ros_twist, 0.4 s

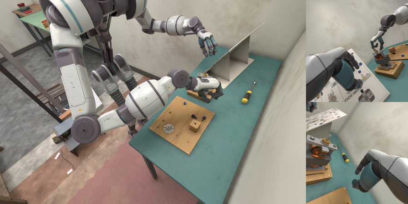R 677 69 925, 35 14 -93, 67 66 35, 9, tips 22 34 152, 25 74 153, 8 54 91. L 498 394 958, 53 -31 -79, -67 41 -61, 40, tips 21 -28 153, 30 -88 154, 6 -89 154. Base. Camera 802 -479 1524, -48 45 -76, 78 62 -12

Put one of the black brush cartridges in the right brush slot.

right_twist: {linear: {x: -0.057, y: -0.084, z: -0.033}, angular: {x: -0.20, y: 0.18, z: 0.62}}
right_gripper: {position: 0.014}
right_thumb: {thumb_x: -0.002, thumb_y: -0.005, thumb_z: 0.003}
right_index: {index_x: -0.002, index_y: 0.018, index_z: 0.005}
right_middle: {middle_x: 0.000, middle_y: 0.003, middle_z: 0.004}
left_twist: {linear: {x: 0.000, y: 0.000, z: 0.000}, angular: {x: 0.00, y: 0.00, z: 0.00}}
left_gripper: {position: 0.040}
left_thumb: {thumb_x: 0.000, thumb_y: 0.000, thumb_z: 0.000}
left_index: {index_x: 0.000, index_y: 0.000, index_z: 0.000}
left_middle: {middle_x: 0.000, middle_y: 0.000, middle_z: 0.000}
cmd_vel: {linear: {x: 0.000, y: 0.000}, angular: {z: 0.000}}
